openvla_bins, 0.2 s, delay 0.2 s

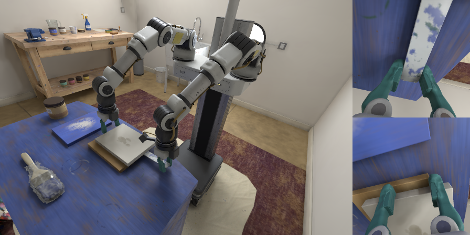R -286 42 712, -9 81 58, 59 -42 69, 50. L -37 170 578, -4 87 49, 59 -38 71, 18. Camera 1357, 9 -81 -57

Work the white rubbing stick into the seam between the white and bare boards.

128 128 128 128 128 128 177 120 125 133 130 126 130 2
